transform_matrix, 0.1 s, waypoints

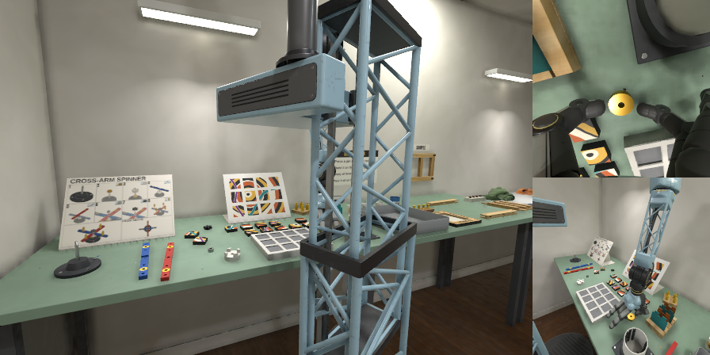R 282 -410 8, -2 2 -100, -77 64 3, 48, tips 0 -36 158, 30 125 156, 0 34 160, -30 125 157. Base. Camera -340 553 392, 72 -68 -12, -69 -73 0
matrix: -0.641 -0.767 -0.021 0.282 -0.768 0.641 0.019 -0.410 -0.001 0.028 -1.000 0.008; gripper: 0.048; thumb: 0.000 -0.036 0.158; index: 0.030 0.125 0.156; middle: 0.000 0.034 0.160; ring: -0.030 0.125 0.157
base: 0.000 0.000 0.000

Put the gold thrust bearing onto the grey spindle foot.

matrix: -0.649 -0.761 -0.013 0.282 -0.761 0.648 0.018 -0.410 -0.005 0.022 -1.000 -0.002; thumb: 0.000 -0.037 0.157; middle: 0.000 0.035 0.160; ring: -0.030 0.125 0.156
